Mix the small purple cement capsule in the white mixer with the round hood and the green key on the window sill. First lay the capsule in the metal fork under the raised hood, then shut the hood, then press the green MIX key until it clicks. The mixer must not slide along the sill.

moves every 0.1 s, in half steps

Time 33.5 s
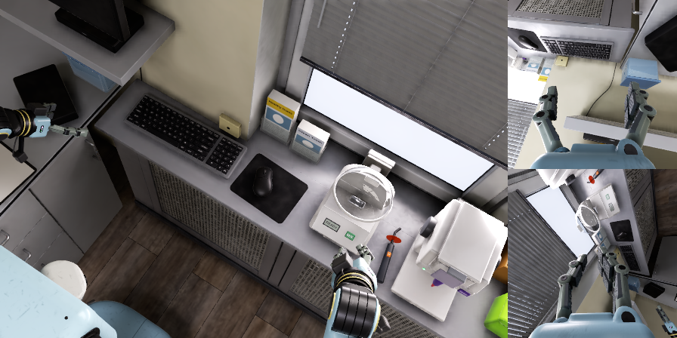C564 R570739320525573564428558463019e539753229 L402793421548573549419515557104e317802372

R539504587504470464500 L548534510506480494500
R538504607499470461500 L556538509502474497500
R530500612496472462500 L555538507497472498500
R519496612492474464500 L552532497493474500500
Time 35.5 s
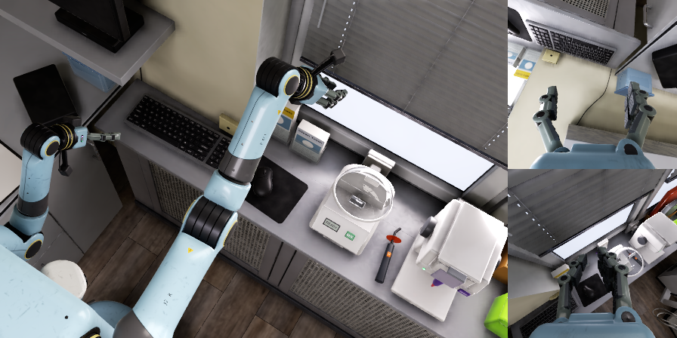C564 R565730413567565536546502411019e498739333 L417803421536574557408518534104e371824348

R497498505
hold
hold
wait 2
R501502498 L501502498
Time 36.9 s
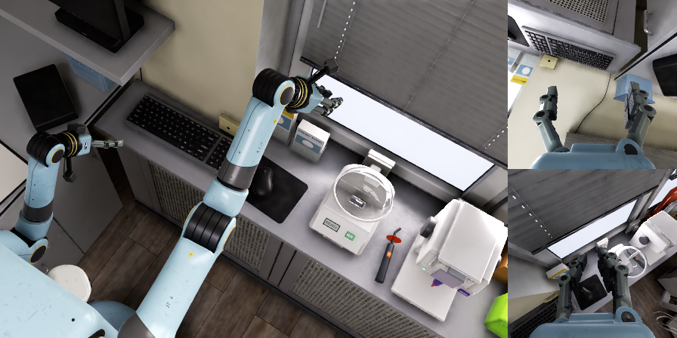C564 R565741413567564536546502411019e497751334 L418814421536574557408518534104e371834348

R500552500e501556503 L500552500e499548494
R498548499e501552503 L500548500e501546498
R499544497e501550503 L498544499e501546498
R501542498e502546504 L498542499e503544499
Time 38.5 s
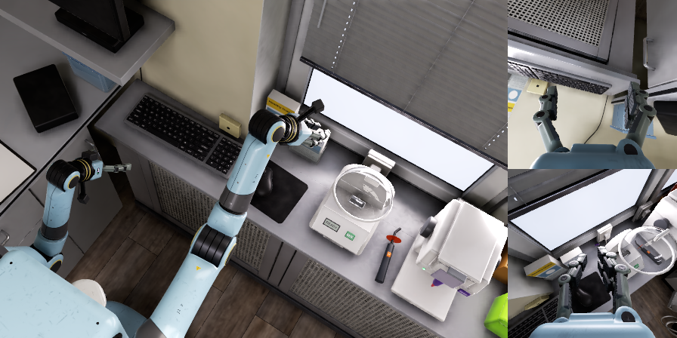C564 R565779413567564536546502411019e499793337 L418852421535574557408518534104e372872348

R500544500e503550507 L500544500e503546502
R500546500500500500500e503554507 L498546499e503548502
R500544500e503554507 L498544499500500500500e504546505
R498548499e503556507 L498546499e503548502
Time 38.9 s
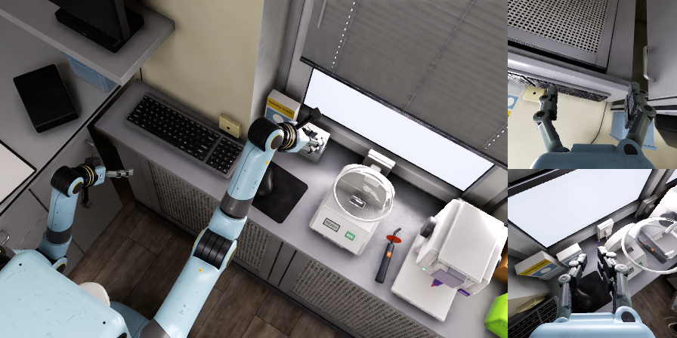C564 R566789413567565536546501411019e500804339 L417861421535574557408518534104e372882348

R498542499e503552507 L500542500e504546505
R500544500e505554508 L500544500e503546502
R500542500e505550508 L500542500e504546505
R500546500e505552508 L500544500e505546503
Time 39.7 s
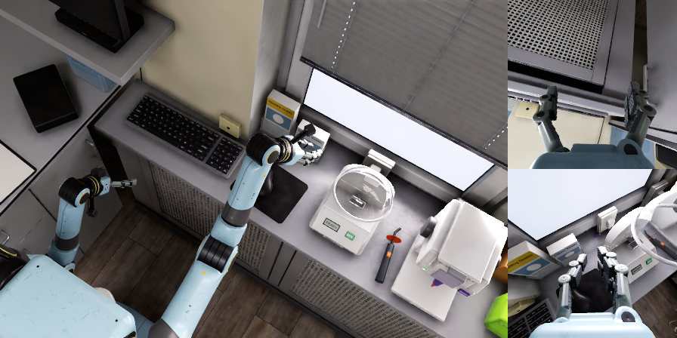C564 R565808413567565536546501411019e501827342 L418880421535574557408518534104e373902349

R501544498e504554509 L500544500e503546507
R501542498e505552510 L500544500500500500500e504546505
R498544499e504554509 L500544500e502546504
R498540499e504550509 L500542500e504544505
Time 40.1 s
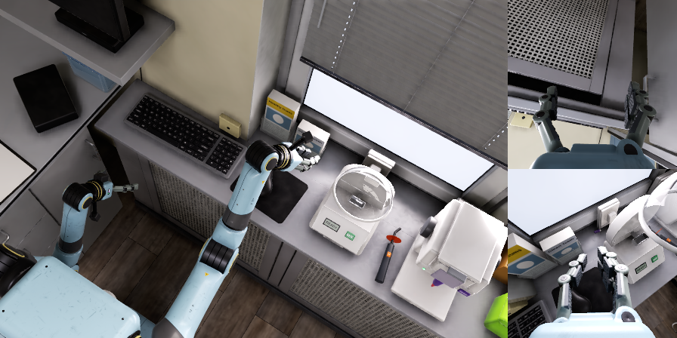C564 R566817413567565536546501411019e502839344 L418889421535574557408518534104e373912350

R500538500e505548510 L498540499e503544507
R501540498e505550510 L498540499e504546505
R499540497e505552510 L500542500e504546505
R498534499e504548512 L500542500e506546509
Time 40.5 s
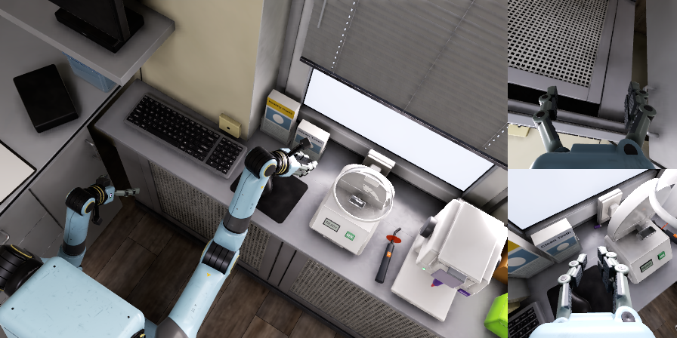C564 R565826413567565536546501411019e503849346 L417898421535574557408518534104e374921351

R498526499e506540513 L500540500497500501500e509544513
R498520499e504530509 L500534500e506534509
R499512497e501520506 L500526500497500501500e503520502
R499504497 L498514499499500502500e499510497
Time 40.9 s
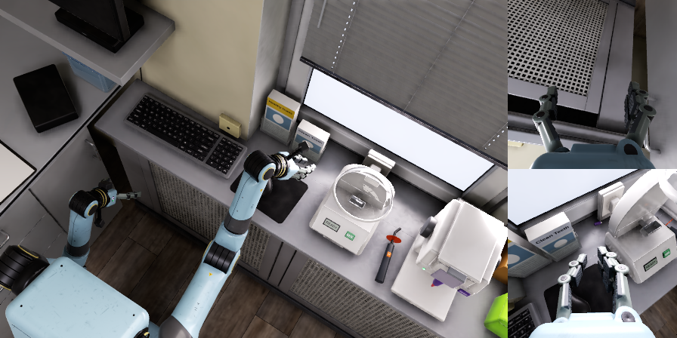C564 R565830413567565536546501411019e504856348 L418905421535575556407518534104e375929353

R499502497
hold
hold
hold
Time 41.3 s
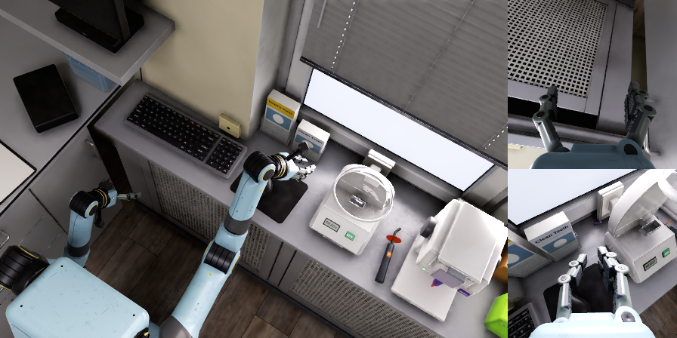C564 R565830413567565536546501411019e504856348 L417906421534576556407517534104e375929353

R500504500 L500504500
R502518501e501520503 L502518501e500514500
R501538503e502542508 L502542501496500502500e500534500
R502558504e504560509 L500570500493500503500e496548495
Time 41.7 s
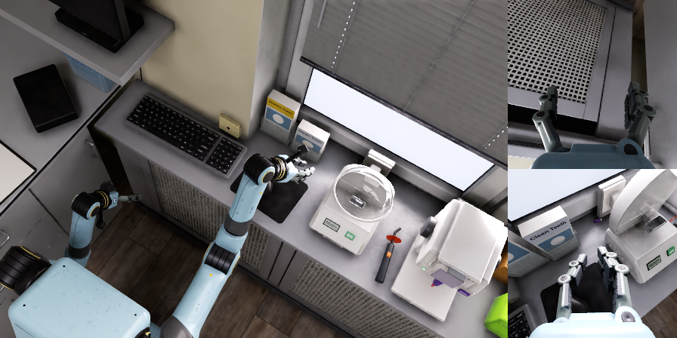C564 R565836413567565536546501411019e504860349 L418912421533577554407517533104e375932352

R501560503e502564511 L500584500492500505500e489552484
R500548500e504556512 L499578497493500503500e491550487
R500542500e504552512 L499570497493500503500e495548492
R499536497e506548513 L498564496495500504500e498548496
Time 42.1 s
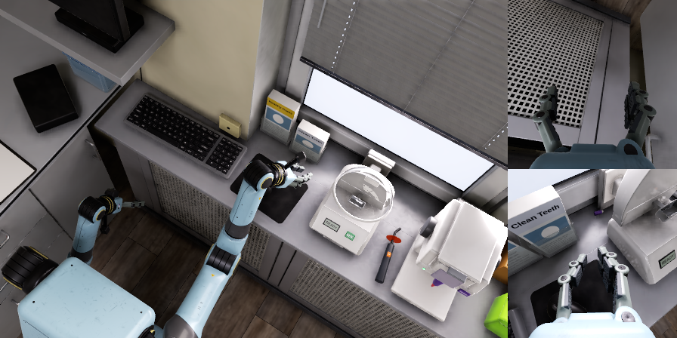C564 R566846414567565536546501411019e505873351 L418928421531581550407516532104e373942350

R499536497e506548513 L498564496495500504500e499548497
R498526496e506540516 L498552496495500504500e503548507
R498508496e504522512 L498530499e505532510
hold
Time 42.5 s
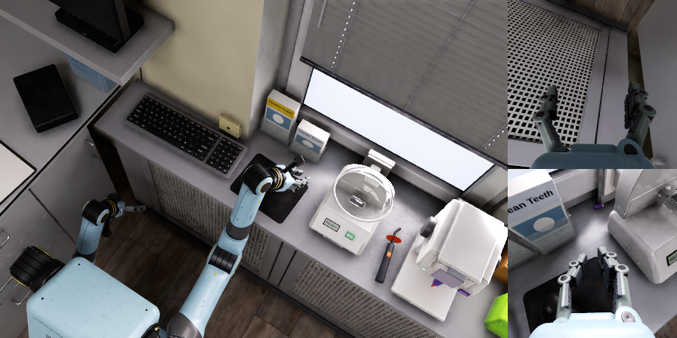C564 R565850413567565536546501411019e507881354 L417937421530582548406515532104e374951351

R498492496501500498500
hold
hold
R521508511500500500487
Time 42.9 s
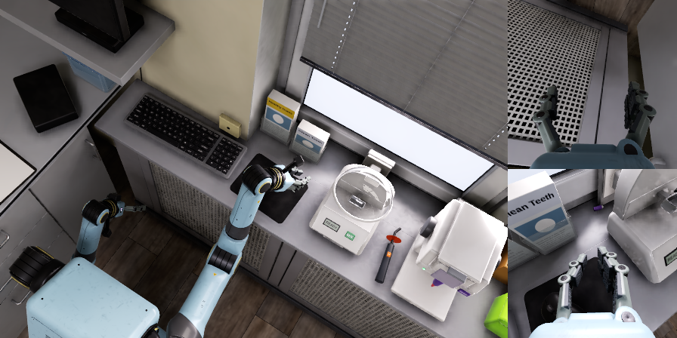C564 R565850413568564536546501411019e507881354 L417937421530582548406515532104e374951351

R544512521502500501500
R565518532
R575518538502500501500
R578520541504496498500
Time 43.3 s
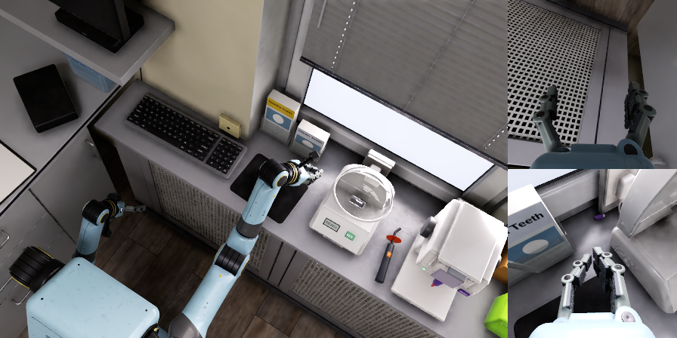C564 R579854420567565536546502411003e512876352 L417937421530582548406515532104e374951351

R576522537504492493500
R567520536505490489500
R558518535506490487500
R552516533504490486500
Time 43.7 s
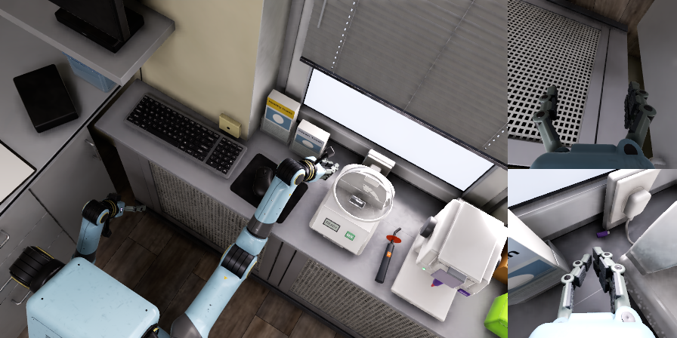C564 R593858428569559542552500414003e517871349 L417937421530582548406515532104e374951351

R547516530502492485500
R541514529502492485500
R538510526504492486500
R534508524504494486500
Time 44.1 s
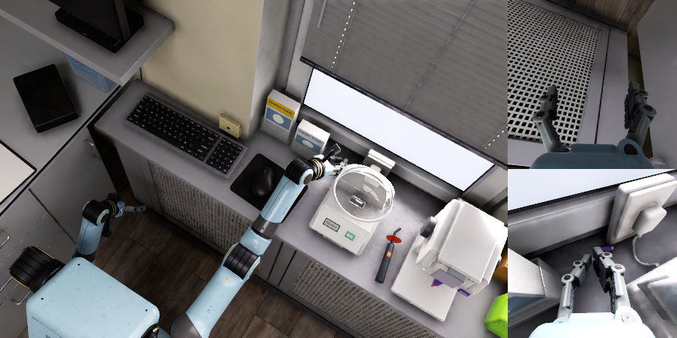C564 R601861434572551546556496417003e519867348 L417937421530582548406515532104e374951351

R531508522502494485500
R529506518502494485500 L500500500
R525504513503494488531
R513500509503496492500
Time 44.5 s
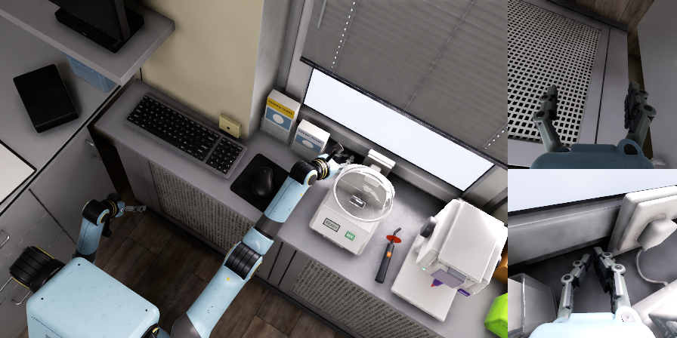C564 R607862437575544549558492419008e520862347 L417937421530582548406515532104e374951351

hold
R500498500
hold
hold
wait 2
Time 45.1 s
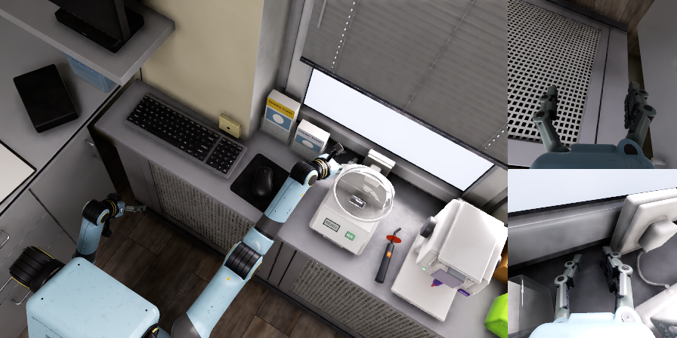C564 R607862438575543550558492419034e521862347 L417937421530582548406515532104e374951351

R500498500499500497500
R499494502500500496500
R501492503500500493500
R505496503498498492500
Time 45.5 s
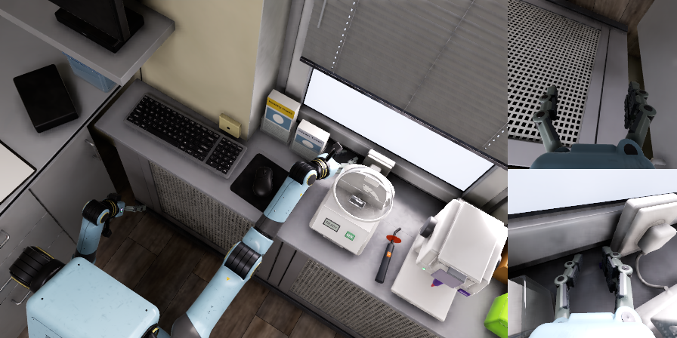C564 R608861438577541550558489419034e520862347 L417937421530582548406515532104e374951351

R508500505498498492500
R509502508499498490500
R507500507499498490500
R508502505499498490500
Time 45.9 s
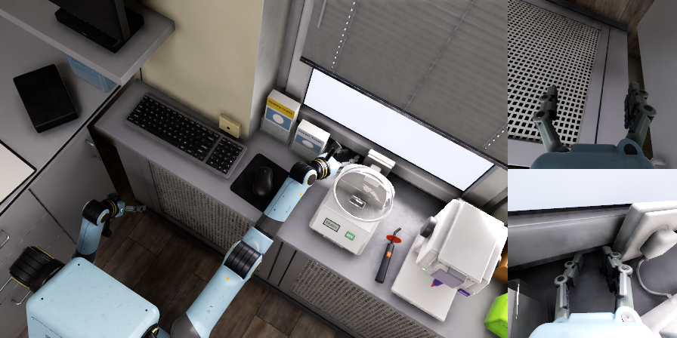C564 R609862440578536551558485420034e520860347 L417937421530582548406515532104e374951351

R508504505499498490500
R507506504500498493500
R503506502
R501504498503500499500
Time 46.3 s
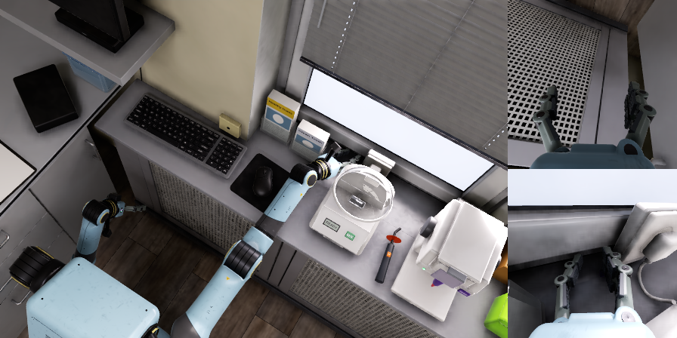C564 R611863441579533551559482421034e520859347 L417937421530582548406515532104e374951351

R501506498503500502500
R500510500503500502500
R498500499500500500500
hold
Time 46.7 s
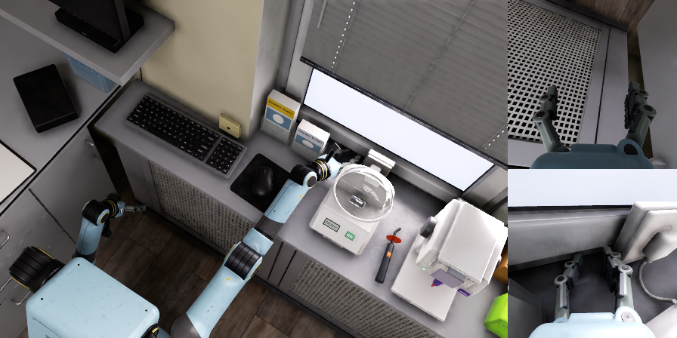C564 R611863440579532552559483421034e520862347 L417937421530582548406515532104e374951351

R500500500
hold
hold
hold
